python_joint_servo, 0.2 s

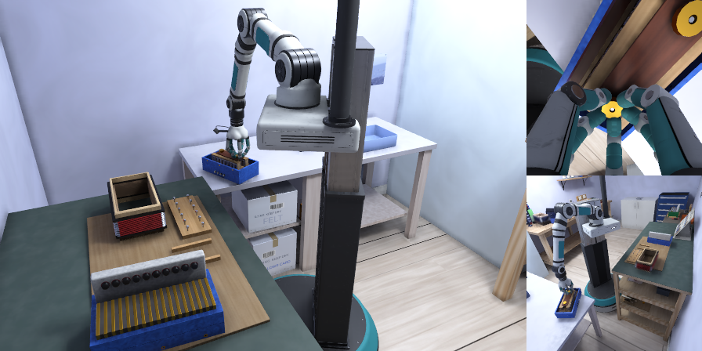R joints 59 66 88 0 26 83, 340 -469 772, 0 1 -100, -80 -61 0, 18, tips 0 -19 146, 16 -3 145, 11 11 144, -10 14 144, -19 -3 146. Torso joints 800. Base. Camera 36 1231 1510, 10 -89 -44, -99 -10 -1
arm.servo_j([1.034, 1.158, 1.543, 0.007, 0.446, 1.449])
arm.gripper.move(0.018)
arm.move_thumb(0.000, -0.019, 0.146)
arm.move_index(0.016, -0.003, 0.145)
arm.move_middle(0.011, 0.011, 0.144)
arm.move_ring(-0.010, 0.014, 0.144)
arm.move_little(-0.019, -0.003, 0.146)
torso.move(0.800)
base.move(0.000, 0.000, 0.000)

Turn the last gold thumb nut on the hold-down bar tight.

arm.servo_j([1.033, 1.159, 1.544, 0.003, 0.443, 1.463])
arm.gripper.move(0.020)
arm.move_thumb(0.000, -0.021, 0.145)
arm.move_index(0.016, -0.003, 0.144)
arm.move_middle(0.011, 0.012, 0.145)
arm.move_ring(-0.011, 0.015, 0.144)
arm.move_little(-0.019, -0.004, 0.145)
